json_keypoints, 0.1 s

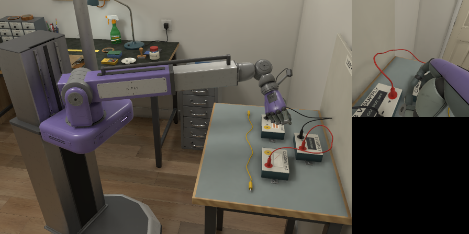R 785 295 118, 55 7 -83, 25 -96 9, 4, tips 18 31 104, 18 64 105, 7 35 84, -9 31 77, -18 32 68. Base. Camera 948 -793 800, -44 73 -53, 87 50 -3
{"arm": {"points": [718.6, 287.0, 217.5, 781.7, 306.5, 116.6, 787.6, 283.5, 118.7], "thumb": [17.6, 30.8, 104.1], "index": [18.0, 64.5, 105.0], "middle": [6.6, 34.8, 84.3], "ring": [-8.6, 31.4, 77.3], "little": [-18.0, 32.2, 68.2]}, "base": [0.0, 0.0, 0.000]}

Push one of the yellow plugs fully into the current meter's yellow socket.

{"arm": {"points": [721.8, 256.1, 228.6, 770.9, 267.5, 119.0, 780.7, 246.7, 123.8], "thumb": [18.3, 31.1, 104.1], "index": [18.0, 64.2, 104.9], "middle": [6.6, 35.8, 86.4], "ring": [-8.8, 31.1, 77.1], "little": [-17.9, 32.6, 69.0]}, "base": [-0.1, 0.0, 0.000]}
